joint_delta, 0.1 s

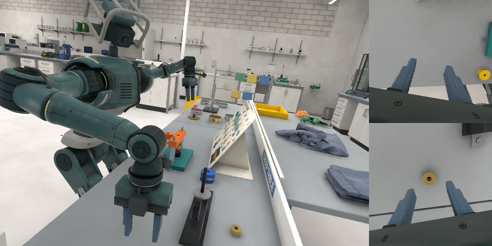R joints 110 77 -122 81 -84 78 -92, 430 -538 77, 0 0 -100, 100 7 0, 52. L joints 134 84 -110 129 -77 97 31, 336 329 234, 17 -5 -99, -25 -97 0, 48. Torso joints 351. Base. Camera 571 -902 448, -19 94 -28, 97 23 11

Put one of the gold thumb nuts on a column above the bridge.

R491499498499500489500500
